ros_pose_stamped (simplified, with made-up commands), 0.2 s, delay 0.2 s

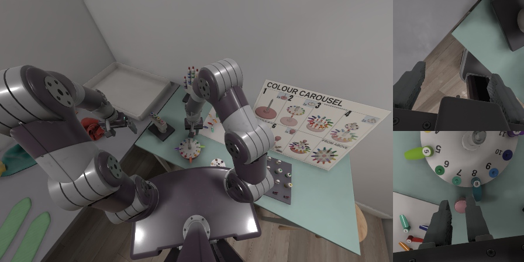R 389 -47 68, 0 0 -100, 7 100 0, 23. L 377 301 183, 1 0 -100, 0 -100 0, 94. Base. Camera 7 -7 747, 50 -7 -86, -14 -99 0
right_pose: {position: {x: 0.3894, y: -0.0470, z: 0.0681}, orientation: {x: -0.034, y: -0.999, z: -0.002, w: 0.001}}
right_gripper: {position: 0.0233}
left_pose: {position: {x: 0.3769, y: 0.3008, z: 0.1828}, orientation: {x: -1.000, y: 0.000, z: -0.004, w: 0.001}}
left_gripper: {position: 0.0940}
base: {forward: 0.0000, left: 0.0000, turn_left: 0.000}

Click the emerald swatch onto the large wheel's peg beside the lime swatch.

right_pose: {position: {x: 0.4745, y: -0.1361, z: 0.0548}, orientation: {x: -0.050, y: -0.999, z: 0.001, w: 0.001}}
left_pose: {position: {x: 0.3781, y: 0.3000, z: 0.1826}, orientation: {x: -1.000, y: 0.000, z: -0.004, w: 0.001}}
base: {forward: -0.0001, left: 0.0003, turn_left: 0.000}
